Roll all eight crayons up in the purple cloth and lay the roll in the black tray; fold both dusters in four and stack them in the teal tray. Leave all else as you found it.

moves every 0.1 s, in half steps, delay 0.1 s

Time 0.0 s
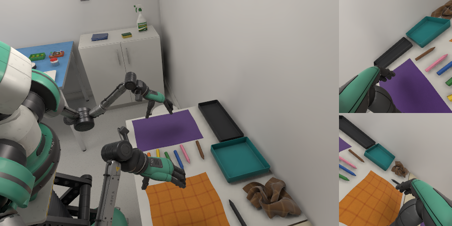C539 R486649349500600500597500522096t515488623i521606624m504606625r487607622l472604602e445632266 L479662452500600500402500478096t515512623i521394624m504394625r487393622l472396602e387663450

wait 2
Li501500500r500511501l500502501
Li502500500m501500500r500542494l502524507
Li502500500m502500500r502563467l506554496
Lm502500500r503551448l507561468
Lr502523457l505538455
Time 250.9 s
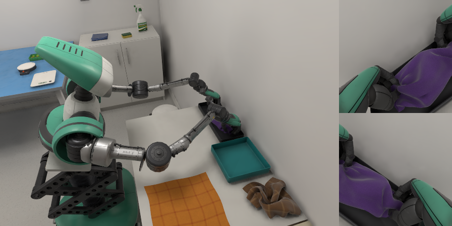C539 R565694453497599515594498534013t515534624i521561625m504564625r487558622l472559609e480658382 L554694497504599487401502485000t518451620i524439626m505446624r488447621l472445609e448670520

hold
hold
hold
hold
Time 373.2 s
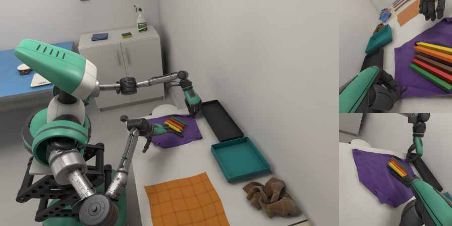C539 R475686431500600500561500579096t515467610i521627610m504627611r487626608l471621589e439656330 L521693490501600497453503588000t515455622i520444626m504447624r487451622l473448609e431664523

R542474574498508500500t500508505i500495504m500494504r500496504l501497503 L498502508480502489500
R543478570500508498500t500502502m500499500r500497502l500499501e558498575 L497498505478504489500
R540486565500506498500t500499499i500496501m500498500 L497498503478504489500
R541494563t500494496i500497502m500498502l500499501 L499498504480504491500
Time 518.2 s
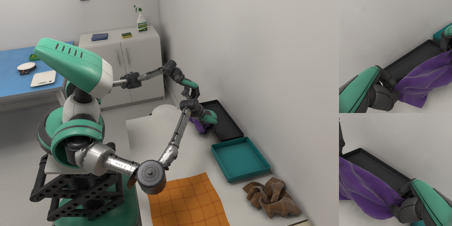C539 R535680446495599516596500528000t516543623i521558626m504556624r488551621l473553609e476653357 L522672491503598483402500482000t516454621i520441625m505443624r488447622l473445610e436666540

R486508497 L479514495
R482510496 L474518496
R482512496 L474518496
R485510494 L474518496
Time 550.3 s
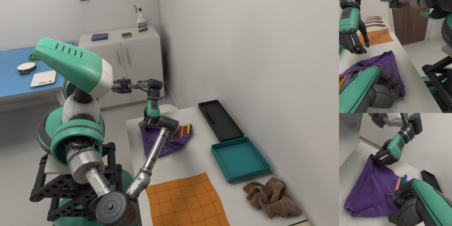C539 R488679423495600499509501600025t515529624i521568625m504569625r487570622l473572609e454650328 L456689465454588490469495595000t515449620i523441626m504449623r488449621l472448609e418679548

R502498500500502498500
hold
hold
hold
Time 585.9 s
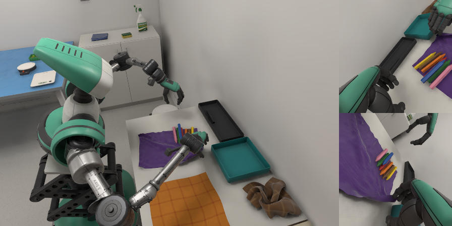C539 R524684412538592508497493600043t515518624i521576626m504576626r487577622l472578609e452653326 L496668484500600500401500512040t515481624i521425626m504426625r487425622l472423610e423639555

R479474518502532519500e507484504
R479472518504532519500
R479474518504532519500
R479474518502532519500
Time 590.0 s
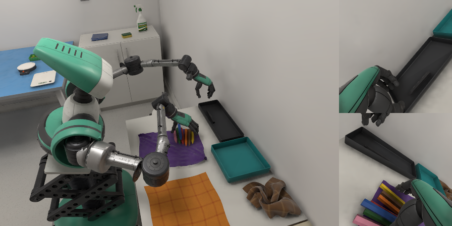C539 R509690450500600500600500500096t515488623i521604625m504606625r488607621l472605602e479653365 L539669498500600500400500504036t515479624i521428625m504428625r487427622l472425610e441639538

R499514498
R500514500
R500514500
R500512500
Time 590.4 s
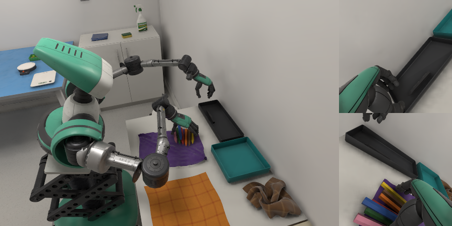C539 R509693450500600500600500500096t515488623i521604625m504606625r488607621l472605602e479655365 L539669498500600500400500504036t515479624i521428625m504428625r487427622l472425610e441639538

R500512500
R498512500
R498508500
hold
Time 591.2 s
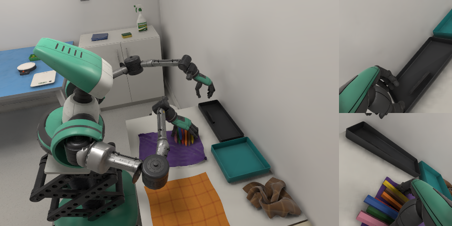C539 R508696450500600500600500500096t515487623i521604625m504606625r488607621l472605602e478656365 L539669498500600500400500504036t515479624i521428625m504428625r487427622l472425610e441639538

hold
Rt500501500i500499500m500499500r500497500l500498501
Rt500505502i500497501m500497501
Rt500510503i500495502m500496501r500495500l500496502
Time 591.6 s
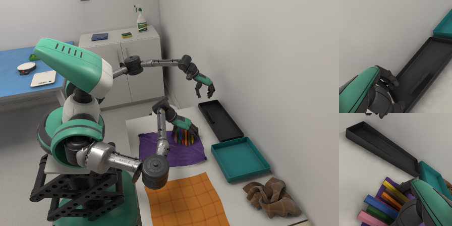C539 R508696450500600500600500500096t515488623i521604625m504606625r488606621l472604602e478656365 L539669498500600500400500504036t515479624i521428625m504428625r487427622l472425610e441639538

Rt500501500i500502499m500499500r499500500l500500501
Rt500501500i500500499m500497499r500498500l500499501
Rt500503501i500501500m501500500r500496500l500497502
R500498500t500511502i500496501m500497500r500495500
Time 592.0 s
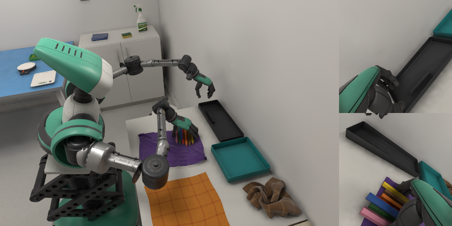C539 R508696450500600500600500500095t515492624i521601625m504602625r487603621l472602604e478656365 L539669498500600500400500504036t515479624i521428625m504428625r487427622l472425610e441639538

Rt500501500i500499500r500498500l500499500
Rt500499500m500499500r500497500l500498501
Rt500504501i500499500m500499500
Rt501512502i500497500m500498500
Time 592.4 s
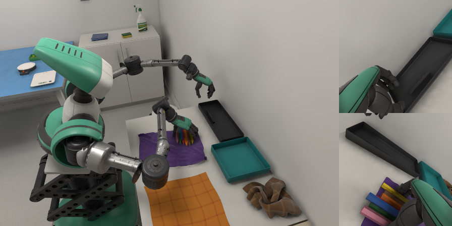C539 R509696450500600500600500500089t515494625i521597627m504600625r488597621l472598605e478656365 L539669498500600500400500504036t515479624i521428625m504428625r487427622l472425610e441639538

Rt501514502i500497500m500497500
Ri500496501
Rl500499500
Rt500511501i500495500r500499500
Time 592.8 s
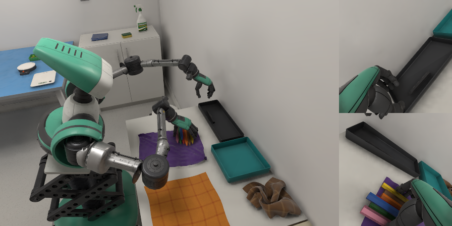C539 R509696450500600500600500500085t515498626i521597627m504598625r488597621l472597606e478656365 L539669498500600500400500504036t515479624i521428625m504428625r487427622l472425610e441639538

Rt500511501r500497501
Rm500498500
Rt500512501
hold
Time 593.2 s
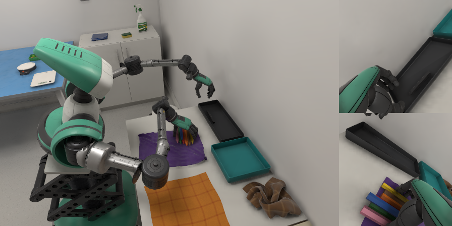C539 R509696450500600500600500500084t515498625i521596627m504598625r488596622l472596606e478656365 L539669498500600500400500504036t515479624i521428625m504428625r487427622l472425610e441639538

Ri500496500r500499500l500500501
hold
hold
Rr500498500
hold
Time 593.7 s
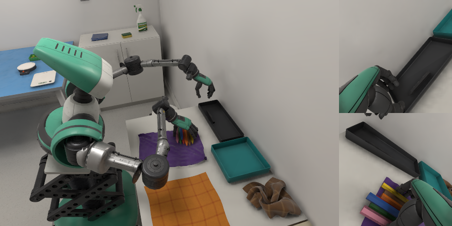C539 R509696450500600500600500500084t515498625i521596627m504597625r488596622l472596606e478656365 L539669498500600500400500504036t515479624i521428625m504428625r487427622l472425610e441639538

hold
Rt501511501i500496500m500498500r500498500
Ri500495500
Ri500495500
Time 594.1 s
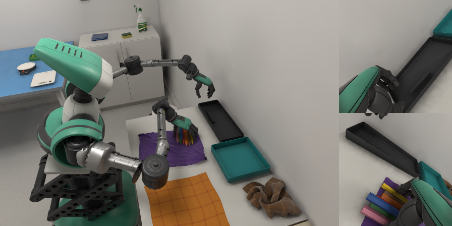C539 R509696450501600500600499500082t515499625i521596627m504597625r488595622l472596607e478656365 L539669498500600500400500504036t515479624i521428625m504428625r487427622l472425610e441639538

Rt500512501i500496500
Ri500496500r500498500
Ri500496500
Ri500496500
Ri500496500
Ri500496500
Ri500496500
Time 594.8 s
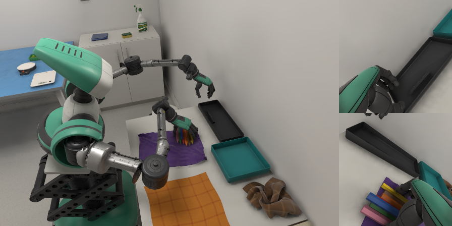C539 R509696450501600500600499500082t515499625i520596627m504596625r487594621l472596607e478656365 L539669498500600500400500504036t515479624i521428625m504428625r487427622l472425610e441639538

Ri500496500
Ri500496500
Ri500496500
Ri500496500
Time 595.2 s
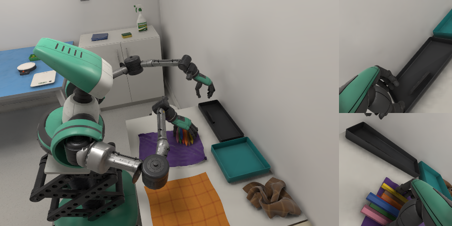C539 R509696450501600500600499500082t515499625i520596627m504596625r487594621l472596607e478656365 L539669498500600500400500504036t515479624i521428625m504428625r487427622l472425610e441639538

Rt499512501i500496500
Ri500496500
Ri500496500
Rt500512501i500496500
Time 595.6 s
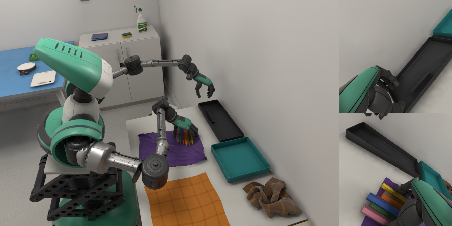C539 R509696450501600500600499500082t515499625i520596627m504596625r487594621l472596607e478656365 L539669498500600500400500504036t515479624i521428625m504428625r487427622l472425610e441639538

Ri501496500
Ri501496500
Ri500496500
Ri500496500
Ri500496500
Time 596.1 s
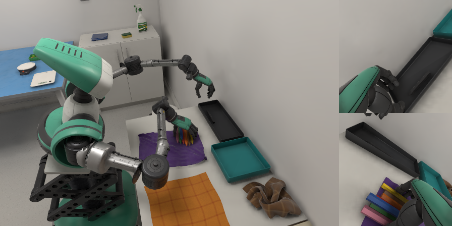C539 R509696450501600500600499500082t515499625i521596627m504596625r487595621l472596607e478656365 L539669498500600500400500504036t515479624i521428625m504428625r487427622l472425610e441639538

Ri500496500
Ri500496500
Rt501512501i500496500
Ri500496500
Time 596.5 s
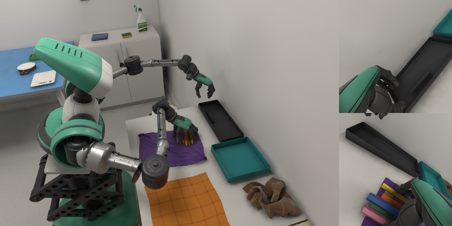C539 R509696450501600500600499500082t515499625i521596627m504596625r487594621l472596607e478656365 L539669498500600500400500504036t515479624i521428625m504428625r487427622l472425610e441639538

Ri500496500
Ri500496500
Ri500496500
Rt500512501i500496500
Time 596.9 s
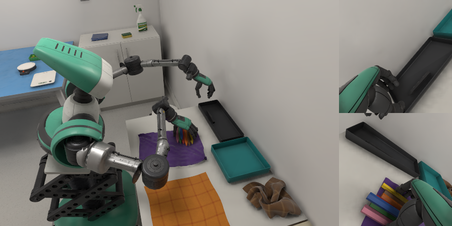C539 R509696450501600500600499500082t515499625i521596627m504596625r487594621l472596607e478656365 L539669498500600500400500504036t515479624i521428625m504428625r487427622l472425610e441639538

Ri500496500
Ri500496500
Ri500496500
Ri500496500
Ri500496500
Ri500496500
Ri500496500
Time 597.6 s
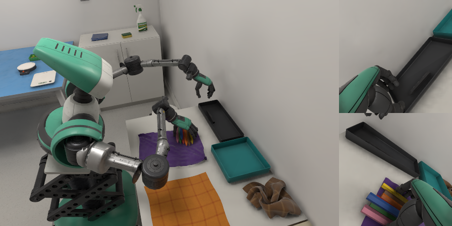C539 R509696450501600500600499500082t515499625i521596627m504596625r487594621l472596607e478656365 L539669498500600500400500504036t515479624i521428625m504428625r487427622l472425610e441639538

Ri500496500
Ri500496500
Ri500496500
Rt500508501i500498499m500500501r500499500
Rt500511502i500497500m500499501
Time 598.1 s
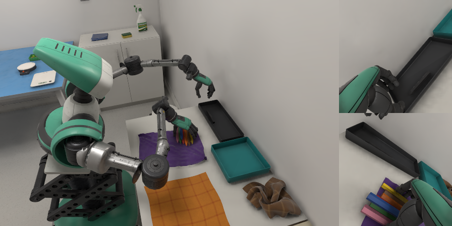C539 R509695450501600500600499500082t515499625i520596627m504596625r487594621l472596607e478656365 L539669498500600500400500504036t515479624i521428625m504428625r487427622l472425610e441639538

Rt500511501i500495500
R500498500t500511501i500493501m500497500r500497501l500499501
Rt500511501i500494501
Rr500497501
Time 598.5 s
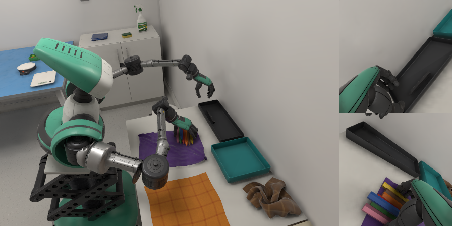C539 R508696450500600500600500500081t515500626i521596626m504597626r487596621l472596607e478656365 L539669498500600500400500504036t515479624i521428625m504428625r487427622l472425610e441639538

Rr500498500
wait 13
Rt500515501i500493501m500497500r500497500
Rt500523500i500488501m500495500r500496500
Rt500524500m500494500
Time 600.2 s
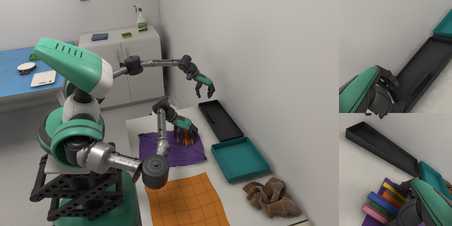C539 R509696450500600500600500500081t516501626i521596626m504596626r487596621l473593608e478656365 L539669498500600500400500504036t515479624i521428625m504428625r487427622l472425610e441639538

Ri500488501
R498494500t500524499i500487501
R498492500
R500492500r500495501l500501500
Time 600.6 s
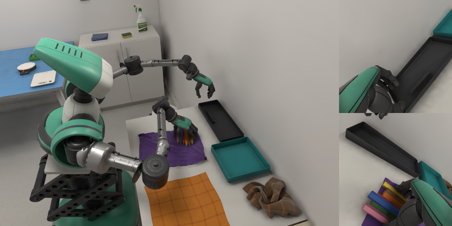C539 R508695450500600500600500500079t516502626i521596626m504596626r487596621l473593608e478656365 L539669498500600500400500504036t515479624i521428625m504428625r487427622l472425610e441639538

R500492500
R500492500
R500492500r501496500
hold
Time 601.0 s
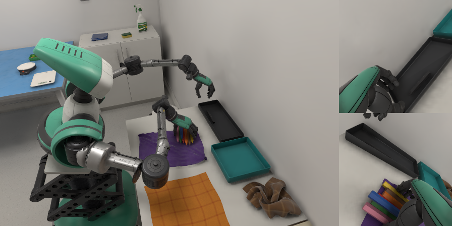C539 R509694450500600500600500500079t516502625i521596626m504596626r487596622l473594607e478656365 L539669498500600500400500504036t515479624i521428625m504428625r487427622l472425610e441639538

hold
R498498500
hold
Rr500495501
hold
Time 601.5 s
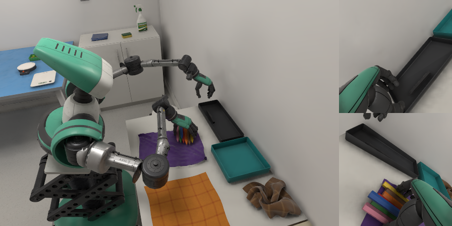C539 R509694450500600500600500500079t516502625i521596626m504596626r488596621l473594607e478656365 L539669498500600500400500504036t515479624i521428625m504428625r487427622l472425610e441639538

hold
Rr500496500
hold
hold
hold
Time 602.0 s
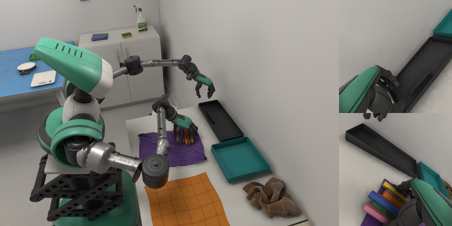C539 R509694450500600500600500500079t516502625i521596626m504596626r487596621l473594607e478656365 L539669498500600500400500504036t515479624i521428625m504428625r487427622l472425610e441639538

hold
Rt500523500
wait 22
R495496495
R488494489
R487494487
R485494486
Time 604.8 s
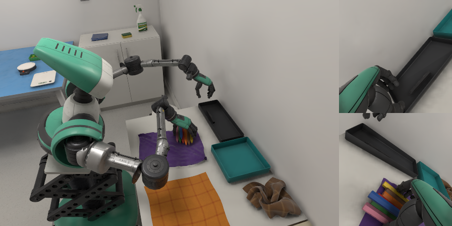C539 R508693449500600500600500500079t516502625i521596626m504596626r487596621l473594607e478655364 L539669498500600500400500504036t515479624i521428625m504428625r487427622l472425610e441639538

R485496484500498500500
R485498484
R483498484500496500500
R484498482e493492478
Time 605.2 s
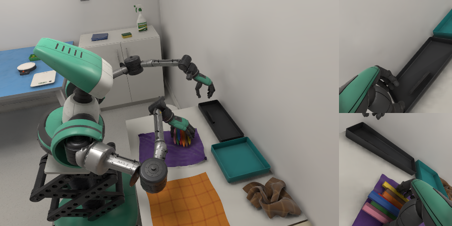C539 R504693446501600500600499501079t516502625i521596626m504596626r487596621l473594607e477656360 L539669498500600500400500504036t515479624i521428625m504428625r487427622l472425610e441639538

R484498482500496502500
R484498482500496502500
R481498483500496500500
R481498483500496500500
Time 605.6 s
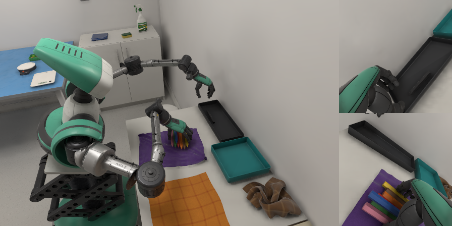C539 R501693442500600500600500504079t516502625i521596626m504596626r487596621l473594607e475655355 L539669498500600500400500504036t515479624i521428625m504428625r487427622l472425610e441639538

R483498484500496500500
R483500484500496500500
R485500484500496500500
R487500485
